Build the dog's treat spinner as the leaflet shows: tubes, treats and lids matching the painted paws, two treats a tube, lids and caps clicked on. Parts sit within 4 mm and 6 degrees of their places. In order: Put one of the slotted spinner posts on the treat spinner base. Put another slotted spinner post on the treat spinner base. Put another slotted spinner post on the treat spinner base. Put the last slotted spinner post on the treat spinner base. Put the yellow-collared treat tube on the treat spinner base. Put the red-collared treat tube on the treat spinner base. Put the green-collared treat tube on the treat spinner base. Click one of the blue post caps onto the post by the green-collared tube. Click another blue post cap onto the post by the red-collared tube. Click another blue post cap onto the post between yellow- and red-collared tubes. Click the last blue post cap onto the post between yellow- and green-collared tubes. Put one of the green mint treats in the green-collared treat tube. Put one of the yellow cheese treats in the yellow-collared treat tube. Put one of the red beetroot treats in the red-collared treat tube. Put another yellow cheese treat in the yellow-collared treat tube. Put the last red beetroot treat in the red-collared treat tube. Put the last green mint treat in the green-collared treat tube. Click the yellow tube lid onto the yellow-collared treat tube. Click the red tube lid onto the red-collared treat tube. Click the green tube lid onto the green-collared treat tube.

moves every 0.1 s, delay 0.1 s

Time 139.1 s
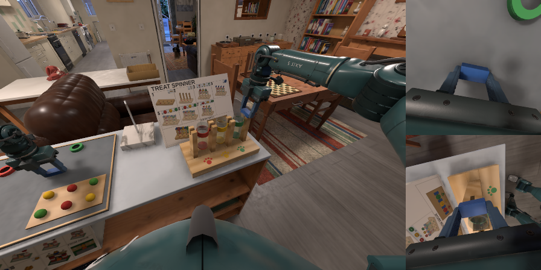C542 R544578373495600499541502409050e582522306 L343622324500600501592500540050e369544257

R504503499500500495500
R504502500
R503501500
hold
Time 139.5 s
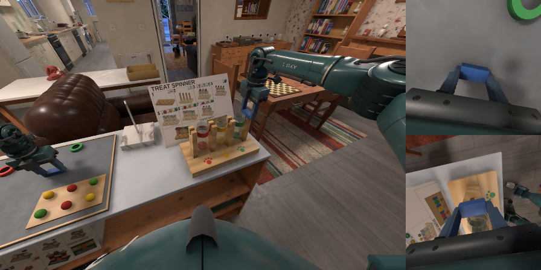C542 R545579372499600500541500409050e581522306 L343622324500600501592500540050e368544257

hold
hold
R500501500
R500503500
R500505500
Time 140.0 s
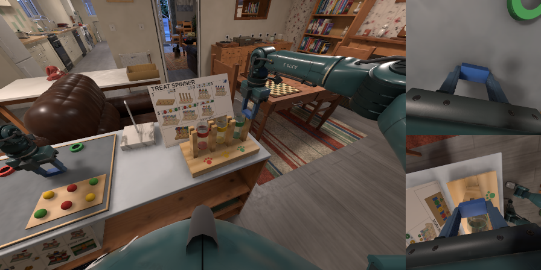C542 R546579372499600500541500409050e582522306 L343622324500600501592500540050e368544257

R499506500
R499509500
R500511500
R500513500
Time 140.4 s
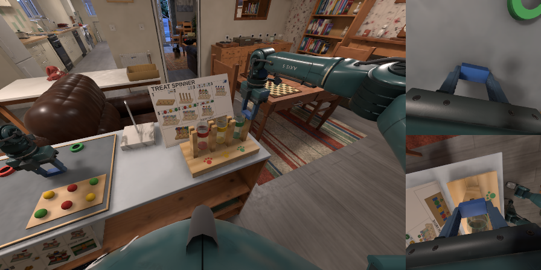C542 R546580373499600500541501409050e582523306 L343622324500600501592499540050e369544258

hold
R500510500
R500506500
R500502500
R500498500
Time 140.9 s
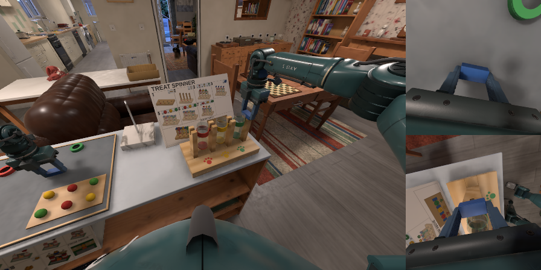C542 R546580372500600500541500409050e582523306 L343622324500600500592500540050e369544258

R500496500
R499495500
hold
hold
